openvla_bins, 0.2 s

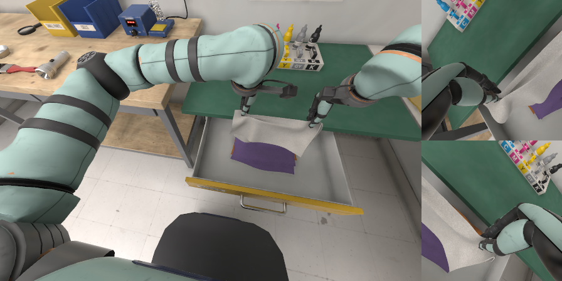R 278 -51 387, -1 70 71, 19 -70 69, 0, tips 13 31 105, 18 41 105, 2 38 105. L 98 -78 413, -2 70 72, -24 69 -68, 0, tips 10 -45 103, 18 -51 106, 4 -64 104. Base. Head 10 46. Camera 1243, -4 -49 -87

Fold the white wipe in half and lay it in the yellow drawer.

136 152 127 119 126 129 2 128 128 128 128 128 128 128 128 128 136 152 127 119 125 130 0 128 128 128 128 128 128 128 128 128 128 128 128 128 128
